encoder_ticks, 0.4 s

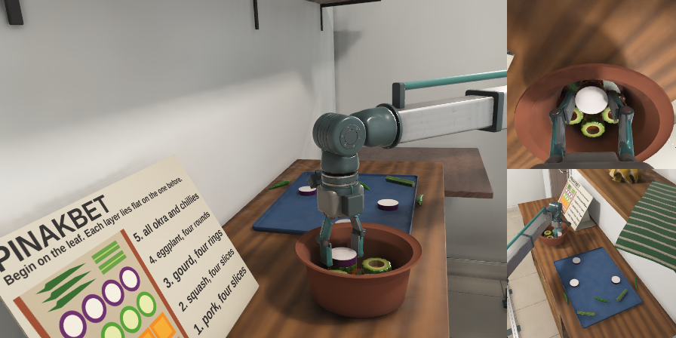R joints 38 90 218 218 0 -90 90, 757 -549 64, 0 0 -100, -79 61 0, 55. Torso joints 657. Base. Camera 1489 -303 447, -84 -48 -26, -48 87 -8
2479,3076,218,218,2049,1021,3073,55,657,0,0,2048

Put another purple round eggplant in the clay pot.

2479,3085,218,218,2049,1012,3070,59,657,0,0,2048
